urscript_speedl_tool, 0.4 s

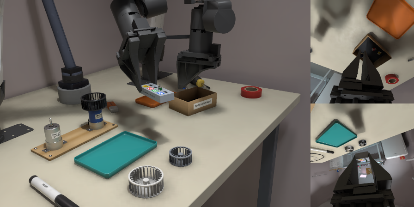R -28 208 657, 34 72 -61, 88 -1 47, 34. L 60 249 788, -8 99 -8, 41 10 91, 10. Camera 325, -1 36 93, 100 4 0

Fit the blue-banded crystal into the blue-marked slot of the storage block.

speedl(in_tool([0.000, 0.000, 0.000, 0.00, 0.00, 0.00]), a=5) # right
rq_move(174) # right
speedl(in_tool([-0.046, -0.082, -0.004, 0.41, 0.15, -0.47]), a=5) # left
rq_move(226) # left
